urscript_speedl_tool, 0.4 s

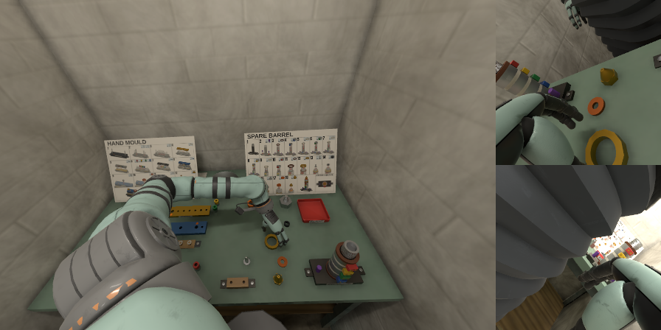R 214 625 -122, -2 93 36, -20 -36 91, 81, tips 13 -10 103, 18 89 104, 3 90 105. L 60 590 315, 0 100 0, -70 0 71, 65, tips 13 0 105, 20 -78 106, 5 -78 105. Base. Head 45 36. Camera 638, -3 63 78, 100 5 0

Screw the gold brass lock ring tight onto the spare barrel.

speedl(in_tool([0.000, 0.000, 0.000, 0.00, 0.00, 0.00]), a=5) # right
rq_move(0) # right
set_thumb([0.000, 0.000, 0.000]) # right
set_index([0.000, 0.000, 0.000]) # right
set_middle([0.000, 0.000, 0.000]) # right
speedl(in_tool([0.000, 0.000, 0.074, 0.00, 0.01, 0.00]), a=5) # left
rq_move(46) # left
set_thumb([0.000, 0.000, 0.000]) # left
set_index([0.000, 0.000, 0.000]) # left
set_middle([0.000, 0.000, 0.000]) # left
set_base([0.000, 0.000, 0.000])
set_head([0.00, 0.00])
